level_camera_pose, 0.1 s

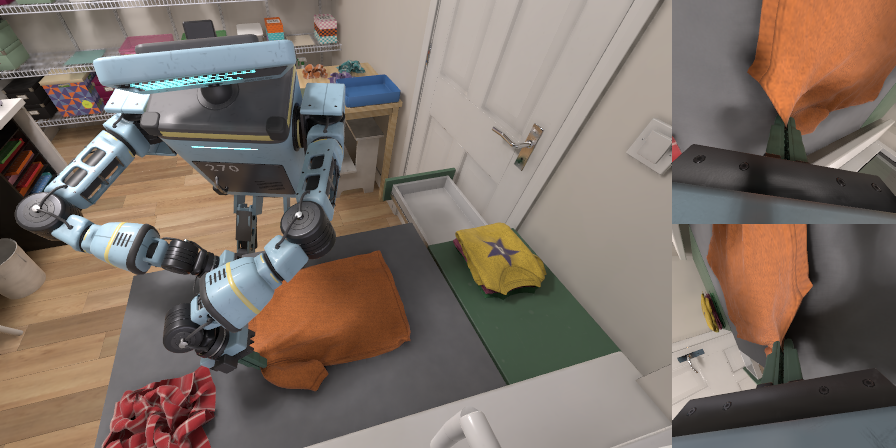R -224 748 485, 77 63 8, -62 77 -14, 3. L -176 750 262, 57 82 -4, 81 -56 18, 3. Base. Camera 1553, 0 73 69, 100 0 0
R444687371577563508438577486003 L456687315557582496581444518003 B500500500

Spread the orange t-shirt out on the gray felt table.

R439689370578562509439578486006 L451690314562578497577439517004
